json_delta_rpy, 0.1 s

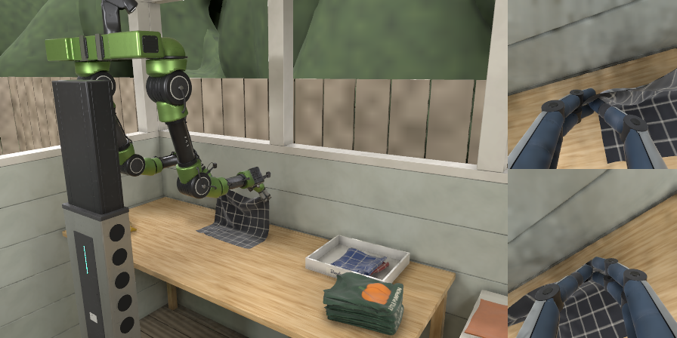R 674 -192 1014, 64 0 -77, -34 -90 -28, 0, tips 0 -9 147, 12 8 148, -12 6 148. L 671 137 1007, 64 0 -77, -28 -93 -24, 0, tips 0 4 145, 12 -4 148, -12 -3 146. Base. Camera -912 -1355 1659, 77 59 -25, 61 -79 -2

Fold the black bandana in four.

{"right": {"position": {"x": 0.9, "y": 0.9, "z": -4.5}}, "left": {"position": {"x": 0.9, "y": 0.4, "z": -5.2}}}
